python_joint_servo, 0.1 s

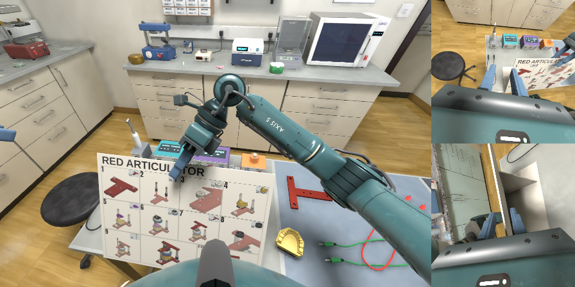R joints 61 10 -54 92 -88 92 1, 384 86 252, -35 55 -76, 86 -13 -49, 32. L joints -31 71 68 128 -81 84 3, 362 379 378, 62 -31 -72, -40 -91 4, 32. Torso joints 502. Base. Head 0 42. Camera 113 0 577, 74 0 -67, 0 -100 0
right.servo_j([1.066, 0.172, -0.937, 1.604, -1.535, 1.614, 0.012])
right.gripper.move(0.032)
left.servo_j([-0.543, 1.237, 1.194, 2.239, -1.405, 1.467, 0.057])
left.gripper.move(0.032)
torso.move(0.502)
base.move(0.000, 0.000, 0.000)
head.move(0.000, 0.734)

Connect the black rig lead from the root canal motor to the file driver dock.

right.servo_j([1.075, 0.176, -0.930, 1.600, -1.525, 1.622, 0.010])
